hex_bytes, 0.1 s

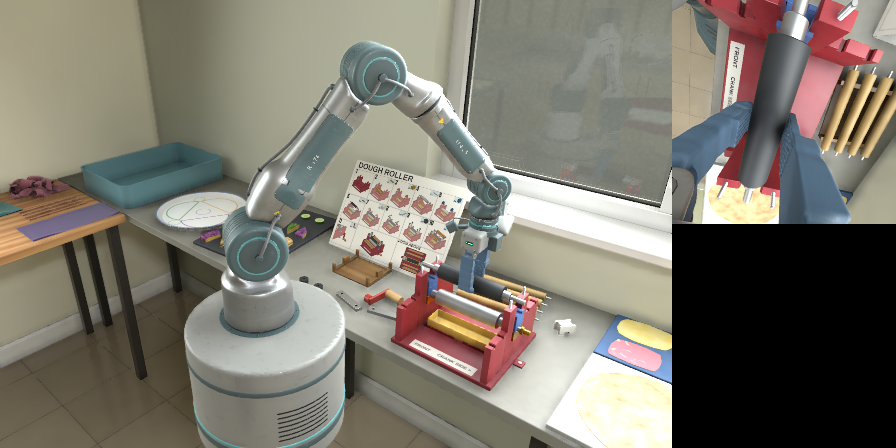R 337 672 1088, 0 100 0, 66 0 75, 38. Base. Camera 838, 0 43 90, 100 0 0

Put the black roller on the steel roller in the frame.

803800838800800800B6C800800800
